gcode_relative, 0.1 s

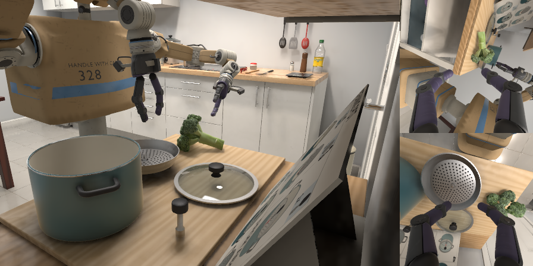R 387 -101 151, 12 3 -99, -19 98 0, 51, tips 0 -37 146, 0 30 147. L 366 270 91, 18 -86 -47, 33 -40 86, 55, tips 0 38 146, 0 -34 147. Base. Camera 870 -644 341, -50 80 -32, 85 53 2

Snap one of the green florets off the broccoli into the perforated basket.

T1 G91 G1 X7.7 Y-7.8 Z4.7 A0.2 B-0.6 C0.9 S35.9
T1 M100 (thumb) 0.0 4.0 -1.5
T1 M100 (index) 0.0 -10.9 -3.5
T2 G91 G1 X18.0 Y-13.9 Z-0.1 A-1.3 B2.2 C-1.4 S30.4
T2 M100 (thumb) 0.0 -2.5 -0.1
